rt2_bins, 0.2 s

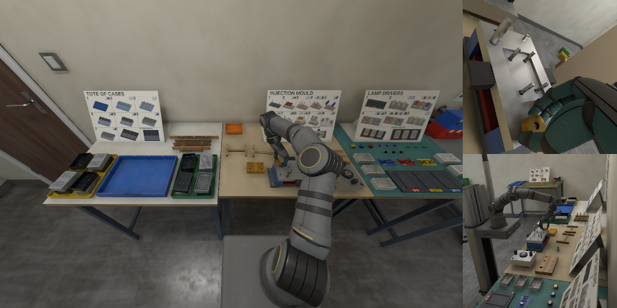R 490 -70 95, -1 0 -100, -82 -57 0, 19, tips 14 24 104, 20 54 105, 5 56 105. Base. Head 0 48. Camera 20 159 674, 67 0 -74, 0 -100 0

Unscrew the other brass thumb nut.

0 128 128 128 128 128 219 243 127 127 129 128 128 128 128 129 129 128 128 128 128 128
